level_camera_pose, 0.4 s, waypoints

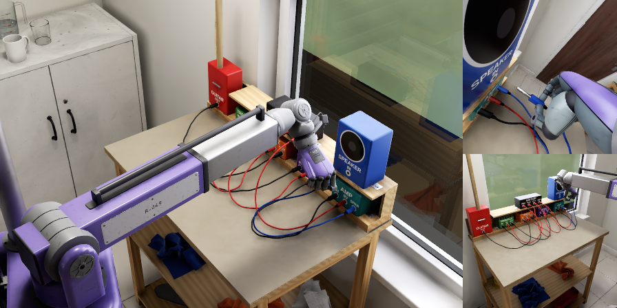R 246 1065 1242, 5 100 7, 51 3 -86, 0, tips 18 38 104, 19 58 104, 7 33 70, -8 29 64, -17 31 57. Base. Camera 2053, 0 61 80, 100 0 0
R562766560505600507551503414000t500500500i500500500m500500500r500500500l500500500 B500500500

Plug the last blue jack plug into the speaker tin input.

R567767564503600506558503418000t503524479i505478481m500500501r500500499l501500501
